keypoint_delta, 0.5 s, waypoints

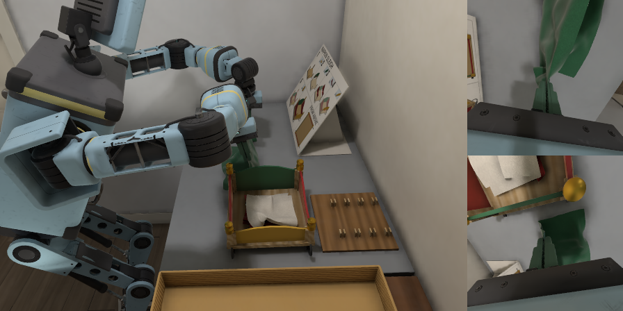R -5 655 913, 23 97 -1, -97 23 2, 2. L 3 669 1142, -1 100 0, -100 -1 2, 2. Base. Camera 1527, -4 58 81, 100 7 0

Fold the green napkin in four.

R458525500520492498530493498 L476519499505501500496501500
